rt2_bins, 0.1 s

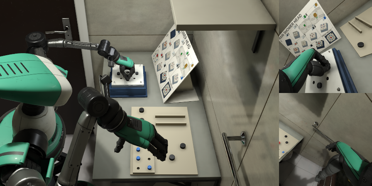R 437 -274 484, 0 0 -100, 100 0 0, 96, tips 15 -12 123, 21 106 124, 4 106 125, -13 107 122, -28 104 102. L 383 467 100, 2 1 -100, -98 -20 -3, 0, tips 15 -41 124, 24 -48 125, 6 -50 123, -10 -41 58, -21 -41 53. Base. Camera 427 -762 1154, 1 72 -69, 100 -1 1

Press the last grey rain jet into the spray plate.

0 128 128 128 128 128 128 0 128 128 128 128 128 128 128 128 128 128 128 128 128 128 128 128 127 131 128 128 128 211 128 134 128 128 124 128 128 124 128 128 128 130 128 128 129 128 128 128
